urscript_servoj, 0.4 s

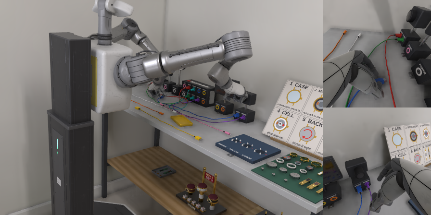R joints 102 78 -107 117 -133 52 -41, 646 -280 146, 40 42 -81, 71 -70 0, 22, tips 15 24 122, 17 77 124, 7 47 80, -11 44 71. L joints 97 50 -116 102 -114 78 21, 625 278 18, 61 -1 -79, 27 -94 22, 8, tips 17 -33 123, 19 -67 124, 7 -47 80, -11 -44 71. Torso joints 636. Base. Camera -718 -1358 655, 60 73 -32, 78 -62 6
servoj([1.7740, 1.3638, -1.8714, 2.0388, -2.3208, 0.9070, -0.7218]) # right
rq_move(200) # right
set_thumb([0.015, 0.024, 0.122]) # right
set_index([0.017, 0.077, 0.124]) # right
set_middle([0.007, 0.047, 0.080]) # right
set_ring([-0.011, 0.044, 0.071]) # right
servoj([1.6908, 0.8698, -2.0243, 1.7845, -1.9948, 1.3665, 0.3583]) # left
rq_move(236) # left
set_thumb([0.017, -0.033, 0.123]) # left
set_index([0.019, -0.067, 0.124]) # left
set_middle([0.007, -0.047, 0.080]) # left
set_ring([-0.011, -0.044, 0.071]) # left
set_torso([0.636])
set_base([0.000, 0.000, 0.0000])

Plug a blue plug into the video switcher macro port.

servoj([1.7749, 1.3649, -1.8713, 2.0401, -2.3205, 0.9075, -0.7220]) # right
rq_move(201) # right
servoj([1.6788, 0.8599, -2.0264, 1.7765, -2.0049, 1.3640, 0.3657]) # left
set_thumb([0.016, -0.033, 0.123]) # left
set_middle([0.006, -0.047, 0.080]) # left
set_base([0.000, 0.000, 0.0003])
